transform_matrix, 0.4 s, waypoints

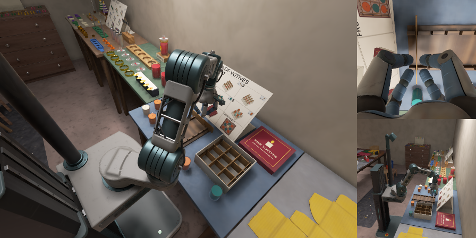R 541 11 99, 1 0 -100, -63 78 -1, 24, tips 0 -22 158, 21 0 157, 0 22 157, -21 0 157. Base. Camera 18 -337 694, 48 49 -73, 74 -67 4
matrix: -0.775 -0.631 0.007 0.541 -0.631 0.775 -0.002 0.011 -0.004 -0.007 -1.000 0.099; gripper: 0.024; thumb: 0.000 -0.022 0.158; index: 0.021 0.000 0.157; middle: 0.000 0.022 0.157; ring: -0.021 0.000 0.157
base: 0.000 0.000 0.000

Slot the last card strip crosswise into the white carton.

matrix: -0.770 -0.638 -0.005 0.542 -0.638 0.770 0.002 0.011 0.003 0.005 -1.000 0.057; thumb: 0.000 -0.021 0.158; index: 0.022 0.000 0.157
